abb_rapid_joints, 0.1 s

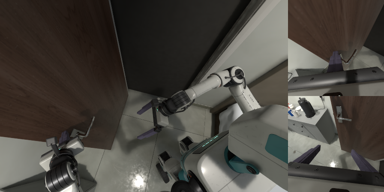R joints 110 0 -85 89 -79 55 36, 389 245 1106, 12 65 -75, 85 -45 -26, 128. L joints 64 84 -25 94 -103 85 5, 507 568 1160, 69 13 -71, 6 -99 -11, 0. Torso joints 333. Camera 265 311 1779, 34 -22 -91, -50 -87 2
T_ROB_R: MoveAbsJ [109.6,0.2,-84.6,88.7,-79.1,54.7,35.9], vmax, fine, tool0;
T_ROB_R: g_MoveTo 127.5;
T_ROB_L: MoveAbsJ [63.5,84.3,-25.0,94.0,-103.0,85.5,5.0], vmax, fine, tool0;
T_ROB_L: g_MoveTo 0.0;
Set_torso [333.1];

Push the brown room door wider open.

T_ROB_R: MoveAbsJ [109.5,0.2,-84.6,88.7,-79.0,54.7,35.9], vmax, fine, tool0;
T_ROB_L: MoveAbsJ [67.0,79.0,-25.4,88.4,-109.2,88.3,2.8], vmax, fine, tool0;
